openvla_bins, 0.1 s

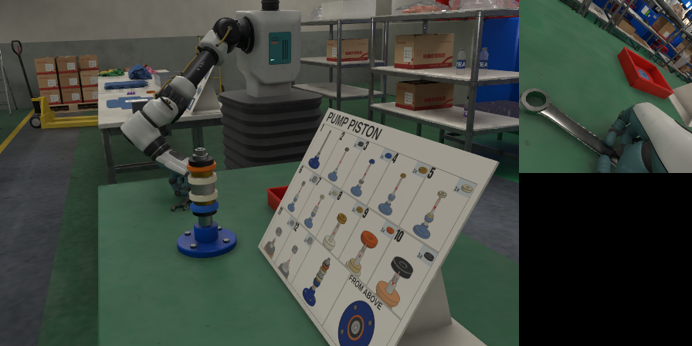R -174 66 1242, 13 96 26, 96 -6 -26, 5, tips 18 32 105, 18 61 108, 6 44 68, -10 40 60, -21 39 54. Base. Camera 1209, -4 -96 -29

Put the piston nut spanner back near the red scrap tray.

128 121 126 128 128 128 0 128 128 128 128 128 128 128 128 128 128 128 128 128 128 128 128 128 128
